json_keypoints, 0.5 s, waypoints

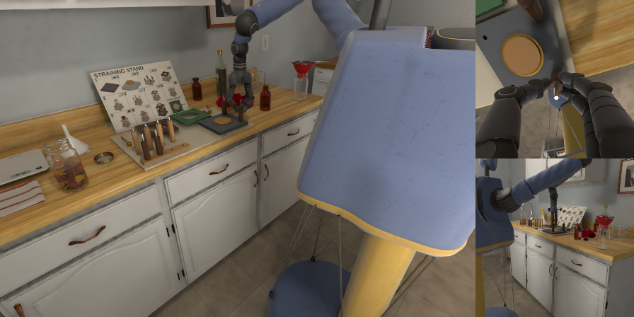R 589 -191 1015, 1 1 -100, -59 -81 -1, 11, tips 0 -18 176, 15 16 178, -15 16 177. Base. Camera -36 776 1426, 48 -71 -52, -84 -54 -2
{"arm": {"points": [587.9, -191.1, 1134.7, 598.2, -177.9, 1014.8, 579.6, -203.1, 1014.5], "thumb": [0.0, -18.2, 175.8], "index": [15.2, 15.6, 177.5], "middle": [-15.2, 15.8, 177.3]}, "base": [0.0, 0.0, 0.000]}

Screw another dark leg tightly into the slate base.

{"arm": {"points": [588.9, -193.0, 1135.2, 599.9, -193.0, 1015.3, 579.7, -192.5, 1015.1], "thumb": [0.0, 9.6, 161.8], "index": [15.2, -6.2, 167.7], "middle": [-15.2, -5.4, 168.0]}, "base": [0.1, 0.0, 0.000]}
